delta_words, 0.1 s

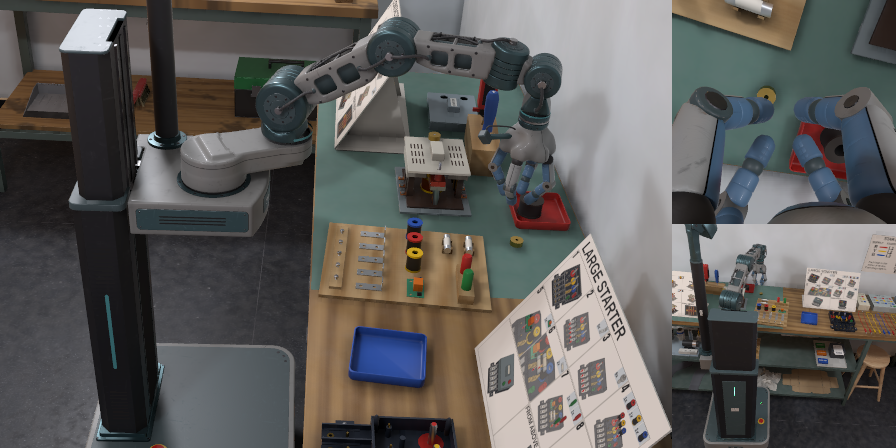R 426 897 1493, -1 100 1, 54 0 84, 32, tips 0 -26 157, 26 0 158, 0 26 158, -26 0 157. Base. Camera 1017, 3 55 83, 100 -6 0

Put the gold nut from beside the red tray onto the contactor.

R right 13 down 42 near 19 ccw 7 tipright 1 open 1t500500500i500500500m500500500r500500500 B500500500
